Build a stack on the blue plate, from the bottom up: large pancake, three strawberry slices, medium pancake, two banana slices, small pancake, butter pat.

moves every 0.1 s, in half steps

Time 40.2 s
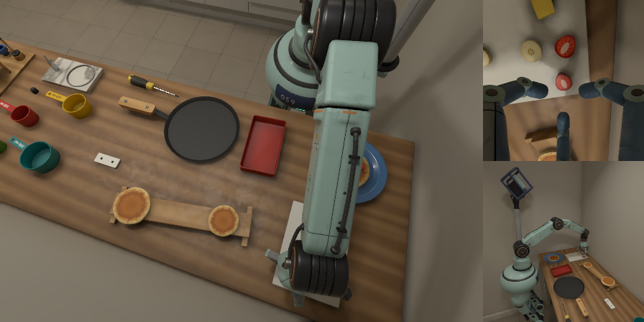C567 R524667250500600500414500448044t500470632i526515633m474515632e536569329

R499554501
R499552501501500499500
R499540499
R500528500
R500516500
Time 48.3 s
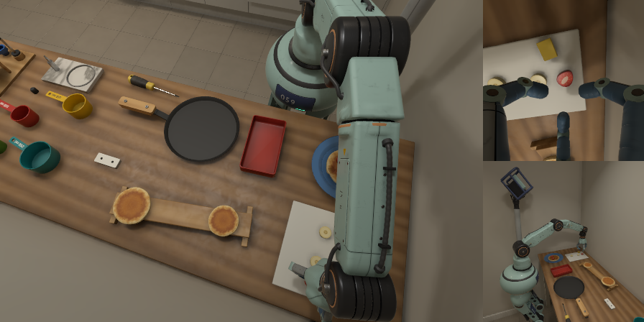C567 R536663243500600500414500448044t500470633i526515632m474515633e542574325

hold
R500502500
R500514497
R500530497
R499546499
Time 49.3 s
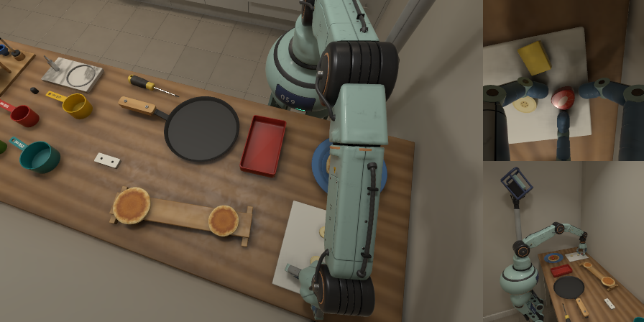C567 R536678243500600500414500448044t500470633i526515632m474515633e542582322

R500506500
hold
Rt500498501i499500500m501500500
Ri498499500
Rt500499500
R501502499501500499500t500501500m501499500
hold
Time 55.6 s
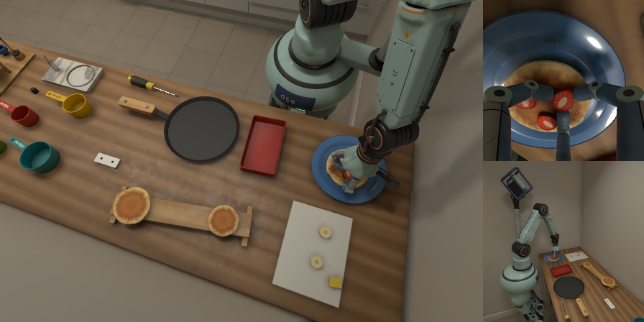C567 R570676313500600500402500481031t500477632i520511632m480512632e558537353

Rt500493500i506504500m494504500
hold
hold
Rm499500500
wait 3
R500494500
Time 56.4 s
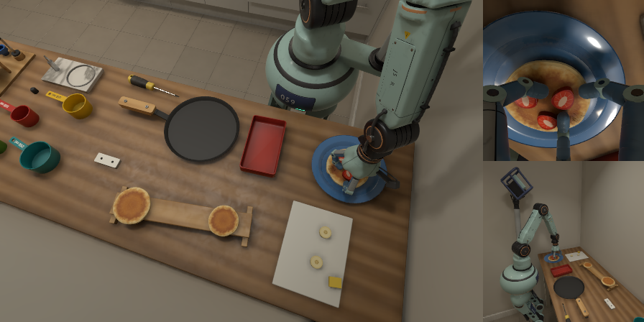C567 R570676314500600500402500481043t500470632i526515633m474515632e558537353

R500484500
R499472501
R496456501500502500500
R487440498501506499500
R472428497501512496500
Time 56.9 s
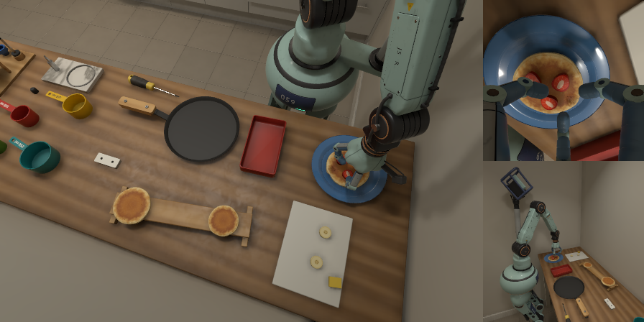C567 R569666314501600500401501483043t500470632i526515633m474515632e556532361

R460438497501516496500
R456458498501518496500
R467480498500512497500
R484492498501506499500
hold
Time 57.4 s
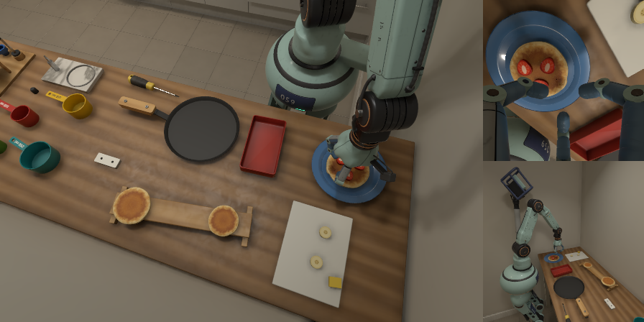C567 R560656313504600500400504495043t500470632i526515633m474515632e550527368

hold
R500500500
Rt500498502i502501502m498501502
Rt500487510i511506510m489507510
Rt500473514i528516515m472516515
Rt500456512i536521512m464521512
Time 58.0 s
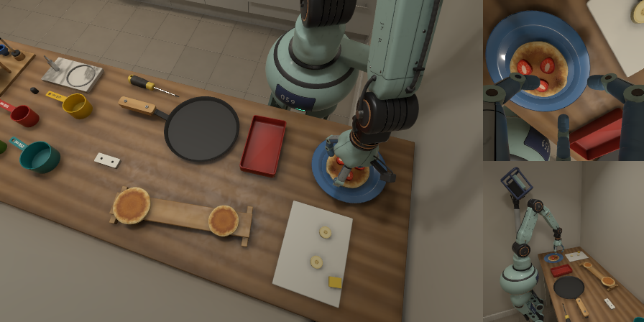C567 R560656313504600501400504495086t500450645i545526646m455526646e550527368

Rt500464505i532519504m468519504
Rt500477499i520511499m480512499
Rt500490498i509505498m491505498
hold
hold
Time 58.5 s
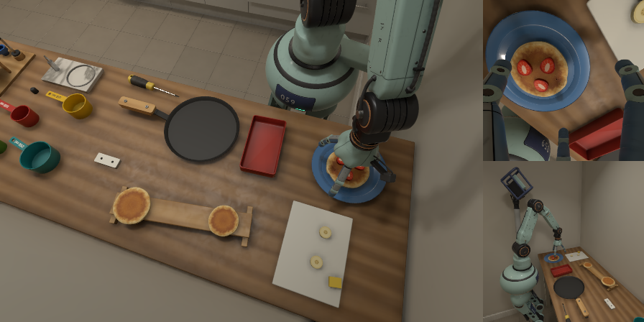C567 R560656313504600501400504495142t500418647i571541647m429541647e550527368

R479500498499508499500t500513500i490494500m510494500
R455500497499518496500t500513500
R432498496499530490500t500510499i491495499m509495499
R417498495497536489500t500506499i492495499m509495499
R394498494497546489500t500506500i491495500m510495500
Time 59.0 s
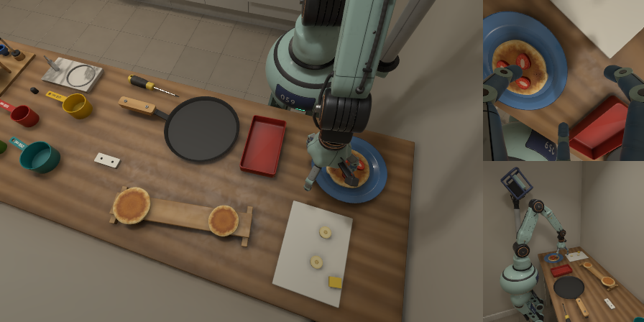C567 R544656312512599497403512519116t500433647i557533647m444533646e544527369

R378498493497552486500t500505500i490494500m511494500
R369498494493556484500t500506500i490494500m511494500
R366498494492556486500t500507500i490494500m510494500
R366498494490556487500t500508500i490494500m510494500
R367498495489558489500t500508500i490494500m510494500
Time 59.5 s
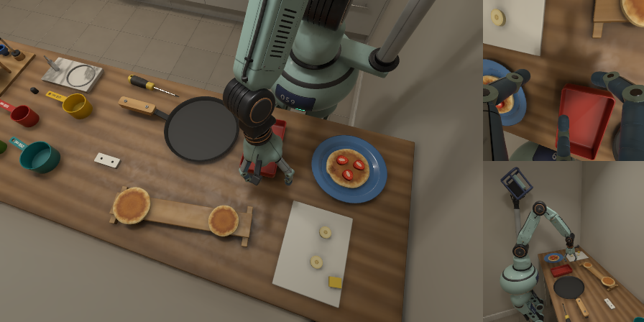C567 R509655310521596481429528564085t500444647i542524647m459524647e528530370

R364500495487558490500t500509500i490494500m510494500
R364500495487558493500t500509500i489494500m510494500
R367500495487556493500t500509500i495498500m504497500
R367500493486556494500t500512500i495498500m504498500
R367500493483556497500t500512500m502499500
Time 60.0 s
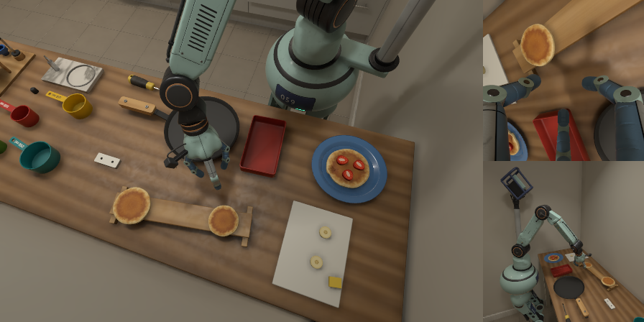C567 R475655308515591462469541586061t500457647i532519647m469518647e511535372

R367500493483556500500t500503499i493496498m507496498
R369502494483556500500t500510497i484490495m516491495
R370504493484554501500t500504499i496497499m504498499
R381504493486548503500t500511498i493496498m507496498
R394504491487542504500t500498502i509505503m491505503
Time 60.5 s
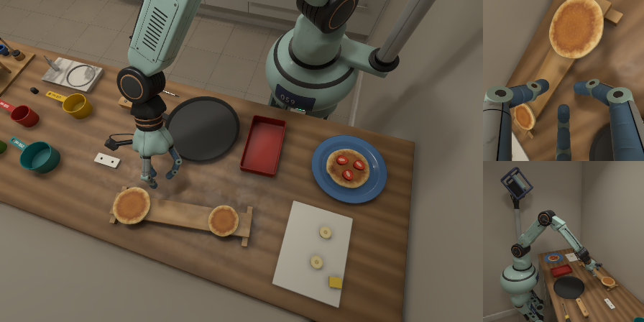C567 R436655306490584446516555582035t500471645i521512644m480512644e498544373

R414504492490532504500
R431504492493522504500
R453504492497514503500
R470504495499508501500
R486502497
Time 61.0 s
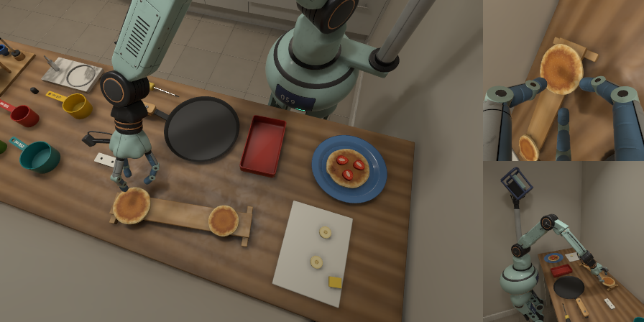C567 R421656305481581445527559576051t500466647i529517647m471517647e492550372

hold
hold
hold
R500500500
hold
R501506499
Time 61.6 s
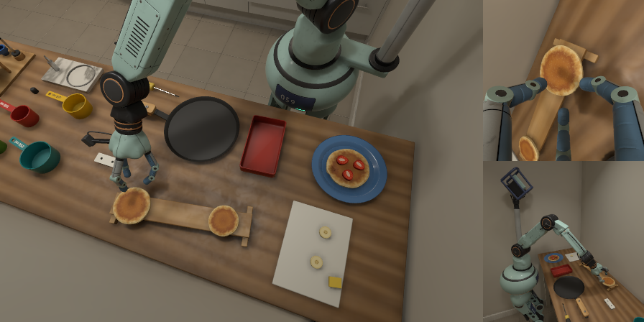C567 R421656305480581445527559576051t500466647i529517647m471517647e491550372

R501514496
R502526493
R504536490
R504546490
R504550490
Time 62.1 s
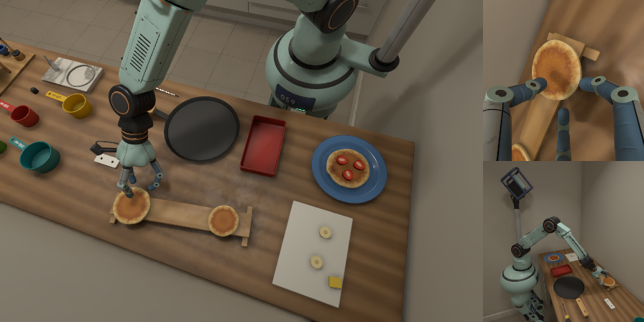C567 R422665303480581445527559576051t500466647i529517647m471517647e489554369

R503548492
R502540493
R501528496
R501516499
R500508500
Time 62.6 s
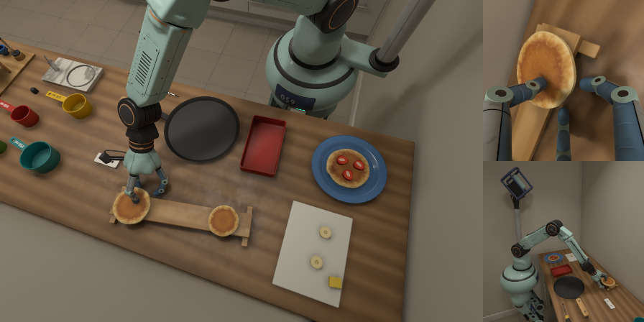C567 R422673302480581445527559576051t500466647i529517647m471517647e486560367

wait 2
Rt500501499
hold
R501500501
R503500506
R503500511
R504500513
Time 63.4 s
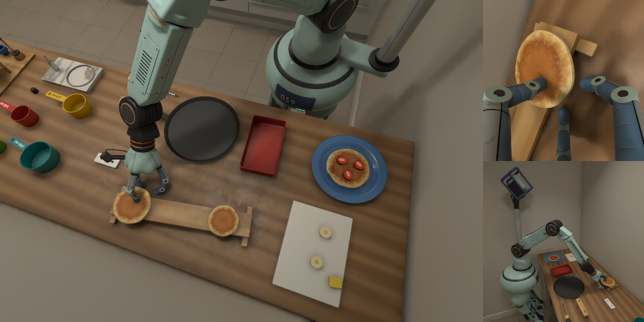C567 R422673303480581444527559576051t500466646i529517647m471517647e486560367

R504500513t500501500
R504500510
hold
hold
hold
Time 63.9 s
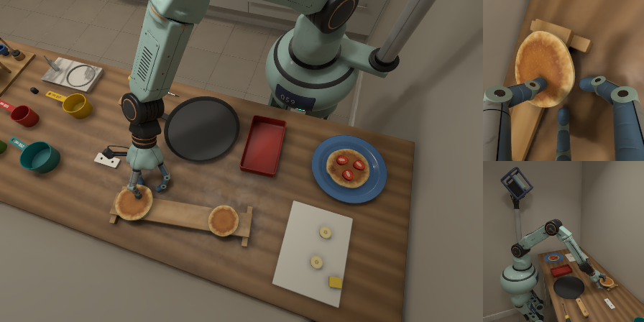C567 R423673305480581444527559576051t500466646i529517647m471517647e486559368

R491500503491500503500t500505500i495497500m504497500
R486500503483498505500t500504500
R487500498477498508500t500504500i495497500m505497500
R493500493474500508500t500505500i495497500m505498500
R496500490479502507500i495497500m505498500
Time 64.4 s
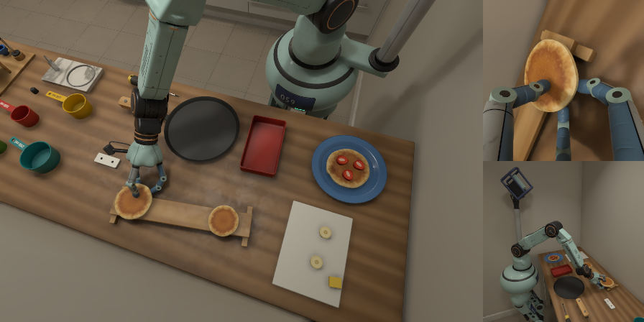C567 R421673304476569431523573565037t500472646i523513647m477513647e483561370

R494500491486500505500t500504500i495497500m505497500
R497500494491500503500t500504500i495497500m505497500
R499498499t500504501i495497500m505497500
R500494500t500504501i495497500m505497500
R500492500t500505500i495497500m505497500
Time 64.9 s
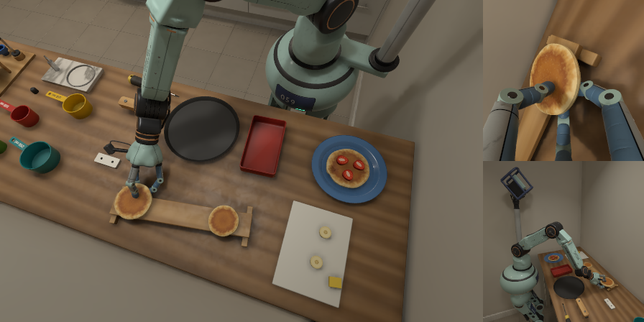C567 R420672303475564428522576561023t500478647i516509647m484509647e482562370

R500494500t500506500i494497500m505497500
R500494500t500506499i494497499m505497499
R500494500t500506499i494497499m505497499
R501496501t500506500i494497500m505497500
R501498501t500505500i495497500
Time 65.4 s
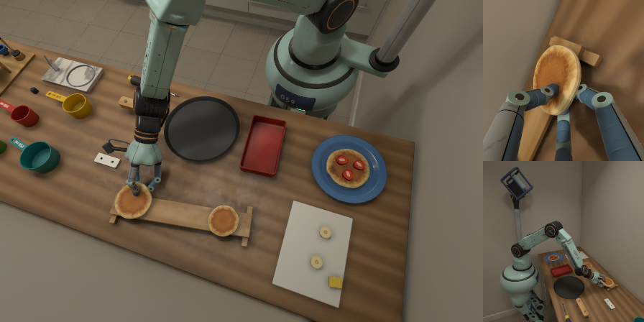C567 R420671303475565428522576561008t500486647i508506648m490506647e483561370

R500498500t500506500i495496500m505497500
Rt500507499i494496499m506497499
Rt500508499i493495499m506496499
Rt500503498m507496499
Rt500503498i496497498m507495499
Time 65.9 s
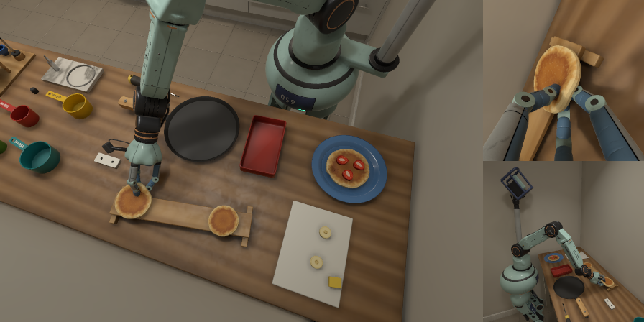C567 R420670303475565428522576561002t500488649i506504650m493505649e483561370

Rt500508497i493495496m505496497
hold
R500498500
R499492499
R500484497500500503500m505496497
R500474497
